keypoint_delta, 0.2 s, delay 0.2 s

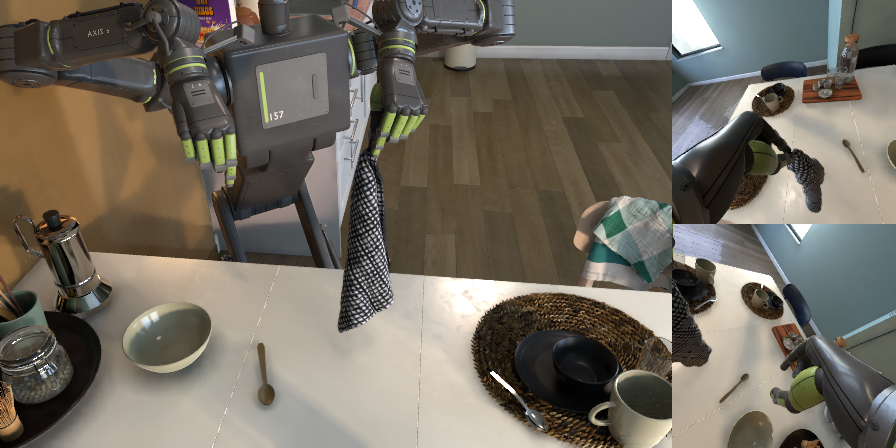R -185 410 727, 0 100 -2, 45 -1 -89, 17, tips 15 24 124, 15 70 125, 6 43 74, -10 40 66, -21 39 59. L 46 414 799, -32 94 -11, -31 0 95, 0, tips 14 -41 125, 16 -55 127, 6 -45 63, -10 -43 56, -22 -41 51. Camera 814, -2 58 82, 100 4 0

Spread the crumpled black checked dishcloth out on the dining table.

R500500500498500504502500496t500500500i499500500m500500500r500500500l499500500 L500500500t506461478i509541475m500500500r500500500l501500501
